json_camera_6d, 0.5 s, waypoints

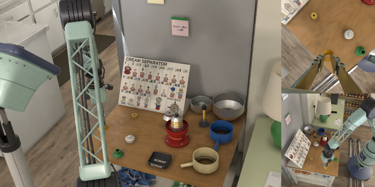R -208 155 1946, 8 83 55, 25 51 -82, 28. Base. Camera 1992, -8 -84 -54
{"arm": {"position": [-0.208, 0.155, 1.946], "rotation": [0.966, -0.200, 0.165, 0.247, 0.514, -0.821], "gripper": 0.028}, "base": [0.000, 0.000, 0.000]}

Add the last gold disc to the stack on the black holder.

{"arm": {"position": [-0.059, 0.059, 1.845], "rotation": [0.966, -0.199, 0.164, 0.245, 0.507, -0.826], "gripper": 0.023}, "base": [0.000, 0.000, 0.000]}
